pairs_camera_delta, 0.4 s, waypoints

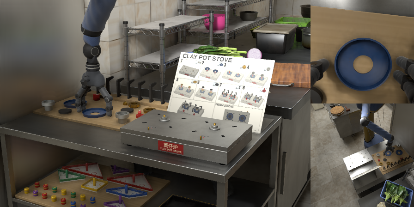R -264 27 2103, 1 96 29, -87 -13 48, 127, tips 0 -76 176, 15 74 178, -15 74 178. Base. Camera 1450, -2 -96 -29

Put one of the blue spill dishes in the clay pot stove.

position x=-1 y=+1 z=+1 rotation rx=-0.1 ry=+0.0 rz=-0.1 grip=-15 thumb thumb_x=+0 thumb_y=+7 thumb_z=+0 index index_x=+0 index_y=-10 index_z=+0 middle middle_x=+0 middle_y=-9 middle_z=-1 | base forward=+0 left=+0 turn_left=+0.0
